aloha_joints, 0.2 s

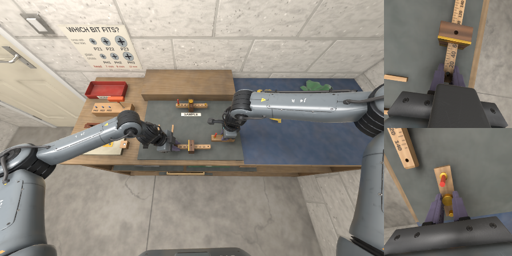R joints 107 29 -127 105 -59 7 -105, 468 -176 61, 0 0 -100, 100 -3 0, 22. L joints 69 43 -85 111 -61 -5 59, 421 72 43, 0 -47 -88, -100 2 -1, 19. Torso joints 594. Base. Head -1 65. Camera 221 -1 686, 43 -1 -90, -2 -100 0
[1.203, 0.757, -1.488, 1.931, -1.059, -0.086, 1.038, 0.20, 1.864, 0.507, -2.216, 1.829, -1.032, 0.128, -1.841, 0.24, 0.594, 0.000, 0.000, 0.000, -0.023, 1.127]

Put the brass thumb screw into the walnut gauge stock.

[1.204, 0.755, -1.489, 1.930, -1.061, -0.089, 1.039, 0.08, 1.890, 0.515, -2.204, 1.843, -1.052, 0.147, -1.835, 0.11, 0.594, 0.000, 0.000, 0.000, -0.023, 1.127]
